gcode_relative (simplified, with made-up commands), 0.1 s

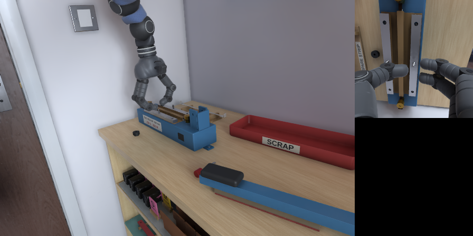R 685 101 96, 7 0 -100, -100 7 -7, 19, tips 0 -22 158, 15 20 160, -15 20 160. Camera 263 -570 339, 56 75 -35, 77 -62 -10

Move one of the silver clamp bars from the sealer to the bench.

G91 G1 X0.0 Y0.0 Z0.0 A0.0 B0.0 C0.0 S19.0
